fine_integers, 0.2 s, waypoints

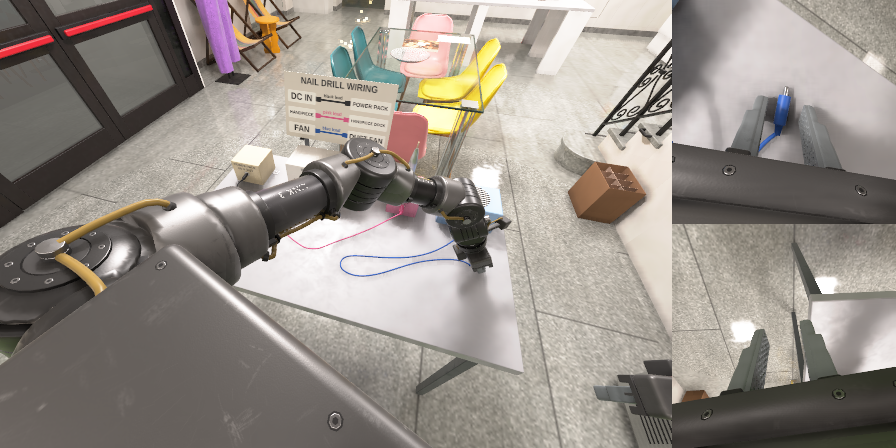R 428 -291 972, 15 9 -98, -50 87 0, 32. L 664 -54 837, 32 -38 -87, -77 -64 0, 32. Camera 113 45 1475, 52 37 -77, 58 -81 0
42806,-29142,97234,-7694,28678,669,3157,66433,-5397,83731,25765,-12036,6883,3215

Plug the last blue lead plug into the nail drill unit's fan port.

42795,-29136,97242,-7681,28681,667,3157,66449,-5375,83717,25765,-12032,6893,15
